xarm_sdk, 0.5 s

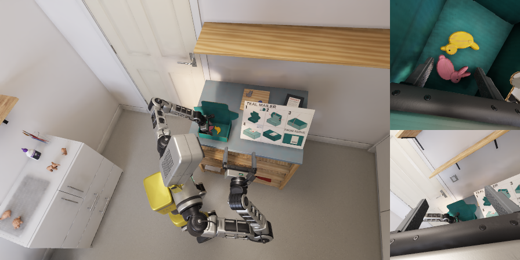R 352 -62 588, 50 86 -7, 81 -50 -31, 110. L 364 399 28, 33 -14 -93, -41 -91 -1, 80. Base. Camera 169 -383 1506, 5 49 -87, 91 -39 -17
right.set_servo_cartesian([351.6, -61.7, 588.3, -102.8, -71.6, -18.1])
right.set_gripper_position(850)
left.set_servo_cartesian([364.4, 399.3, 27.8, -179.6, -20.8, -24.4])
left.set_gripper_position(617)
base.move(0.0, 0.0, 0.0)

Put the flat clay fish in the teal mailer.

right.set_servo_cartesian([351.6, -61.6, 588.2, -102.8, -71.6, -18.1])
left.set_servo_cartesian([365.8, 399.9, 27.7, -179.6, -20.9, -24.5])
base.move(0.1, 0.0, 0.0)
